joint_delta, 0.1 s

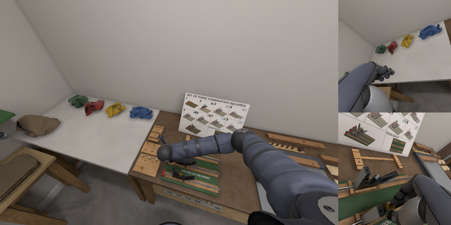R joints 56 27 -97 100 39 -113 156, 432 -180 80, 2 -7 -100, 21 -97 7, 2, tips 15 35 125, 16 59 126, 7 45 63, -10 43 56, -22 42 51. L joints 103 97 -68 133 91 -87 37, 371 370 479, 0 0 -100, -100 0 0, 96, tips 15 12 123, 21 -106 124, 4 -106 125, -13 -107 122, -28 -104 102. Torso joints 890. Base. Camera 131 -20 746, 72 -17 -68, -24 -97 0

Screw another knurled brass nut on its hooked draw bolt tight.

R501500500499500502498498t503515495i502487495m500500500r500500500l500500500 L500500500500500500501500
